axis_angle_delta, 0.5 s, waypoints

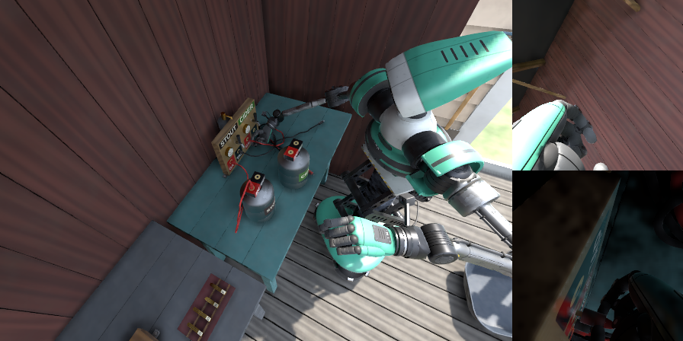R 548 -461 841, 88 40 24, 17 21 -96, 1, tips 17 37 105, 18 61 107, 7 45 63, -10 43 56, -22 42 51. L 497 336 1339, 78 -27 -57, -53 19 -82, 14, tips 17 -27 106, 17 -68 107, 7 -44 74, -10 -40 66, -22 -39 59. Base. Camera 634 512 1898, -5 -58 -81, -96 24 -11

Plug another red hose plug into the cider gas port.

right position: 1.3 -1.5 0.7; rotation: 0.01 -0.36 -0.93 0.3; gripper: 0.0; thumb: 0.4 2.3 -1.5; index: 0.5 -2.2 -1.4; middle: 0.0 0.0 0.0; ring: 0.0 0.0 0.0; little: 0.1 0.0 0.0
left position: 0.1 -0.1 0.0; gripper: 1.4; thumb: 0.0 0.1 0.0; index: 0.0 0.0 0.0; middle: 0.0 0.0 0.0; ring: 0.0 0.0 0.0; little: 0.1 0.0 -0.1
base: 0.0 0.0 0.0
